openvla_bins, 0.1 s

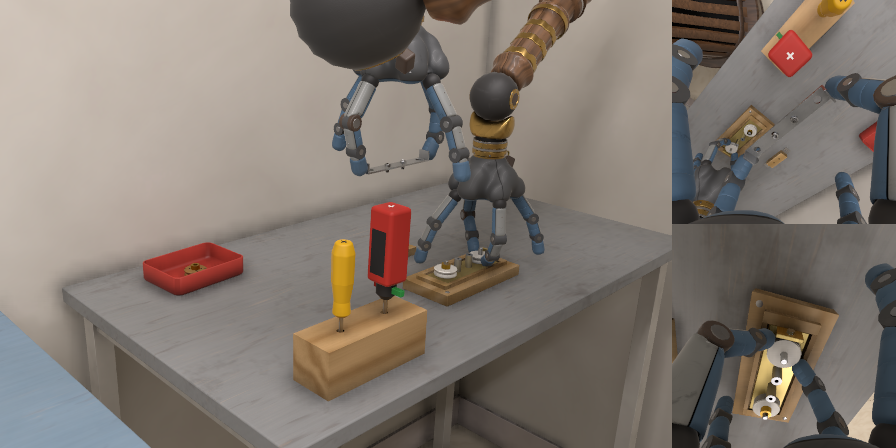R 264 50 1326, -2 95 33, 23 32 -92, 36, tips 0 -28 179, 115 0 177, 0 28 179, -115 0 177. L 85 -97 1029, -2 95 32, -73 21 -65, 122, tips 0 71 179, 116 0 177, 0 -71 179, -116 0 177. Base. Camera 519, 2 -95 -32

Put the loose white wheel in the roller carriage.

128 128 128 128 128 128 53 128 127 128 128 128 128 128 130 128 128 128 128 128 128 128 128 128 128 140 128 128 128 128 128 128 128 128 128 128 128 128 128 128 128
